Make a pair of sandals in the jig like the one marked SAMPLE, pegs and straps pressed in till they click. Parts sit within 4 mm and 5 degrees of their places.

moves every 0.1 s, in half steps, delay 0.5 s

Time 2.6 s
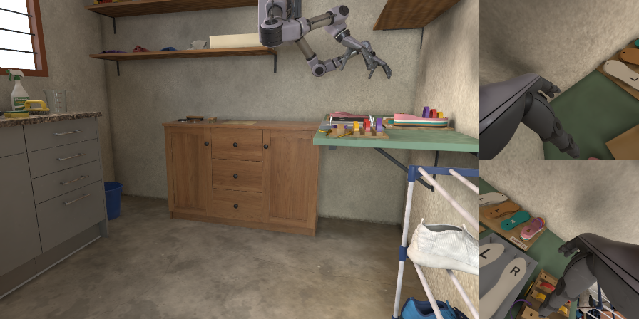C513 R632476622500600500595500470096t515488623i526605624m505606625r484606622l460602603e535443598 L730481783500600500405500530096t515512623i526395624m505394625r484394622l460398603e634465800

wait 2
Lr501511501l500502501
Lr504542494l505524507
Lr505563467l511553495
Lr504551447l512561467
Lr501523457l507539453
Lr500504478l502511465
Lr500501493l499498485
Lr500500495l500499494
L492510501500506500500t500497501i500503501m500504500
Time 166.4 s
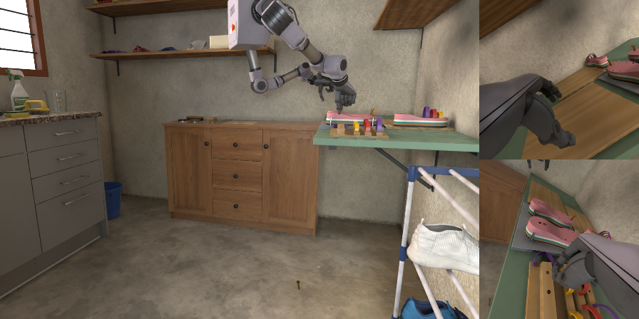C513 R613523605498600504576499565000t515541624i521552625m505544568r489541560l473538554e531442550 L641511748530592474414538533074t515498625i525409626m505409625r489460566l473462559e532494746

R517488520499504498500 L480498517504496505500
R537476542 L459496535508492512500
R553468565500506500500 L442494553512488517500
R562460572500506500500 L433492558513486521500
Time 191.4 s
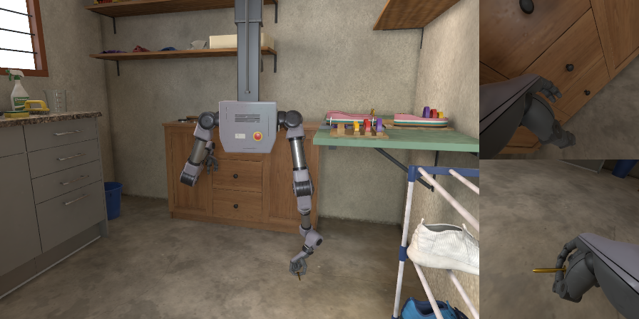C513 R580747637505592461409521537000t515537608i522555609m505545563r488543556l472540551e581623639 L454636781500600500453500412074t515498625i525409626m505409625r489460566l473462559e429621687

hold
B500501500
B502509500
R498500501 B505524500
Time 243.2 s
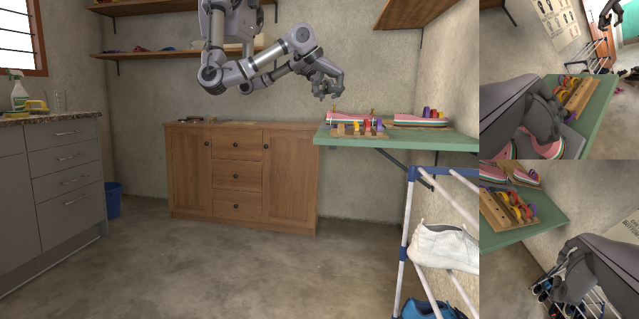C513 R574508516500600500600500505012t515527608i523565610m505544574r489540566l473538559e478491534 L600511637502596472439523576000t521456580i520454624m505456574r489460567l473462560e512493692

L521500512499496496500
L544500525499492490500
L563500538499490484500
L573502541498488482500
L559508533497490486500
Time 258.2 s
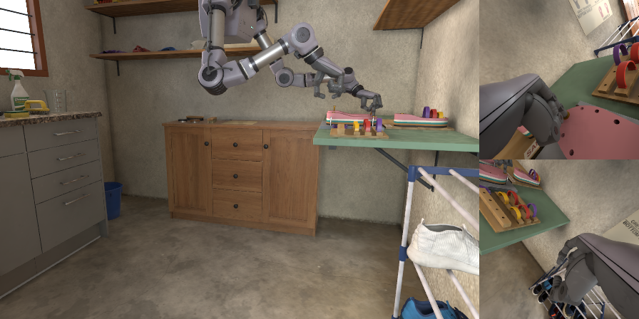C513 R574508516500600500600500505012t515527608i523565610m505544574r489540566l473538559e478491534 L663528633518594471436534569000t521457580i520455624m505456574r489460567l473462560e560484674

L534498594
L531502593
L525508576
L517514551
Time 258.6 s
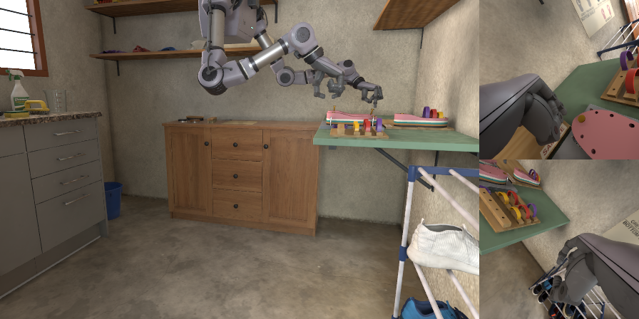C513 R574508516500600500600500505012t515527608i523565610m505544574r489540566l473538559e478491534 L667518642519594471436534569000t521456580i520452625m505456574r489460567l473462560e563482681

L508512525
hold
hold
hold
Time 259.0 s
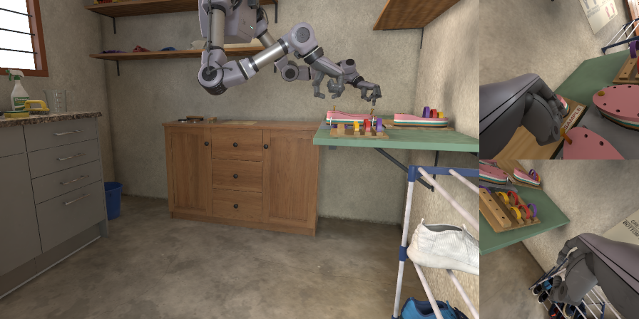C513 R574508516500600500600500505012t515527608i523565610m505544574r489540566l473538559e478491534 L673518662518594471436534569000t521456580i520453625m505456574r489460567l473462560e570474692

L500504500
L497508499
L494512500
L490514501
L488514502
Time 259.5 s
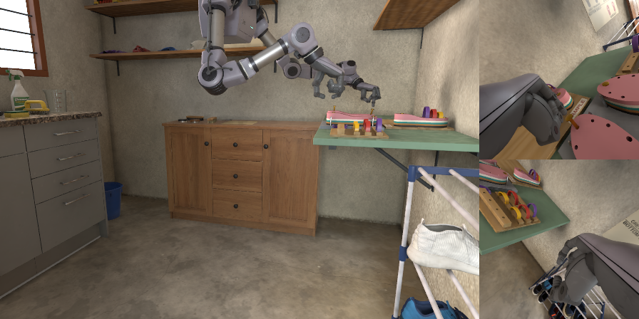C513 R574508516500600500600500505012t515527608i523565610m505544574r489540566l473538559e478491534 L674520665519594471436534569000t521456580i520453625m505456574r489460567l473462560e572472693

L490514501
L492518501i500501500
L496520499
L496522501i500504499
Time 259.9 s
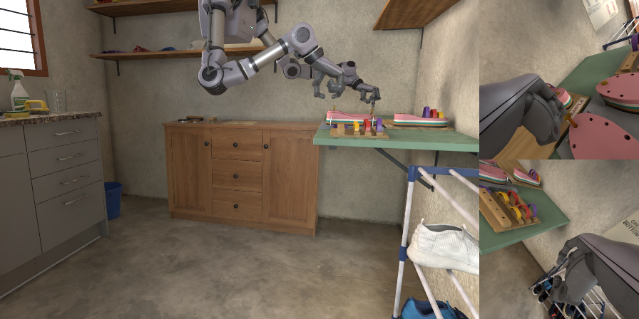C513 R574508516500600500600500505012t515527608i523565610m505544574r489540566l473538559e478491534 L673521665519594471436534569000t521456580i520453625m505456574r489460567l473462560e571473693

L499520503
L498518507
L492522509i500503499
L489524510
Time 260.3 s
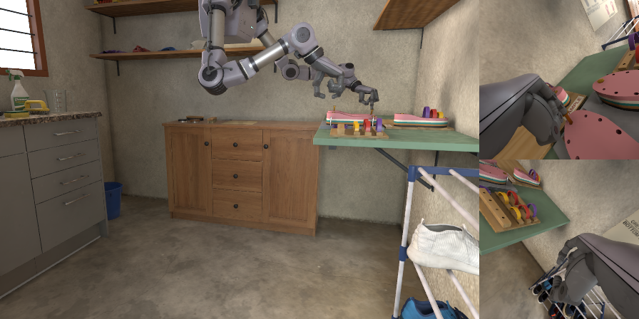C513 R574508516500600500600500505012t515527608i523565610m505544574r489540566l473538559e478491534 L672523665519594471436535569000t521456580i521450626m505456574r489460567l473462560e570474693

L485526507
L485526501i500506498
L486526496
L490528495i499507497
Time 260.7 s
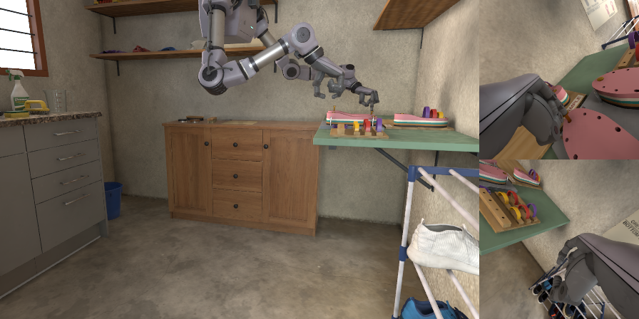C513 R574508516500600500600500505012t515527608i523565610m505544574r489540566l473538559e478491534 L673524665519594470436535569000t521456580i520452625m505456574r489460567l473462560e570473693

L494528496i499507497
L496530499i499507497
L494532506i499507497
L492532509
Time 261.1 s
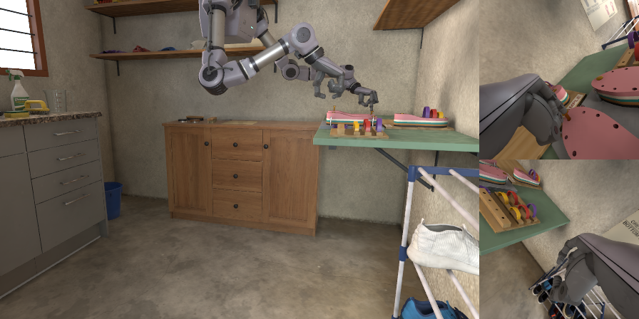C513 R574508516500600500600500505012t515527608i523565610m505544574r489540566l473538559e478491534 L672525666520593470436535568000t521456580i521450626m505456574r489460567l473462560e569474693

hold
hold
L491532509
L490530514
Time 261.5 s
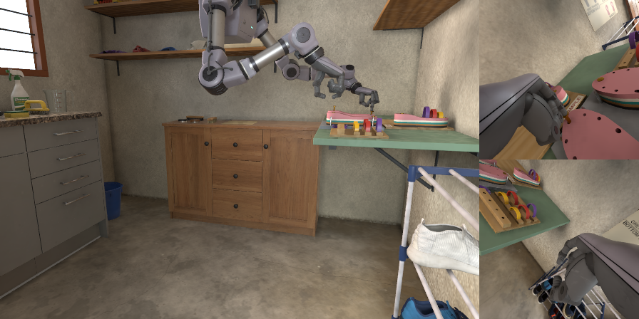C513 R574508516500600500600500505012t515527608i523565610m505544574r489540566l473538559e478491534 L673525664520593470436536568000t521456580i520454624m505456574r489460567l473462560e570473692

L487528517
L484528514
L482528508i499506498
L484528501i499506498
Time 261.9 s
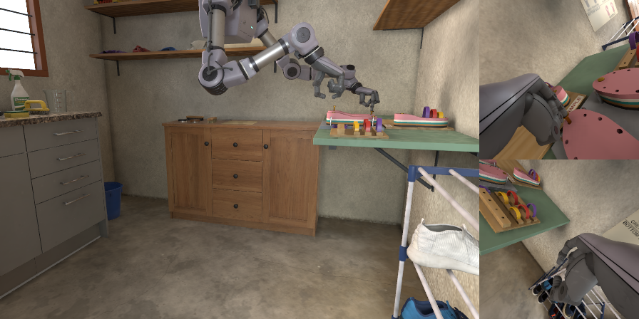C513 R574508516500600500600500505012t515527608i523565610m505544574r489540566l473538559e478491534 L673525664520593469436536568000t521456580i520455624m505456574r489460567l473462560e571473692

L486528496
L492528494
L495530497
L500522500
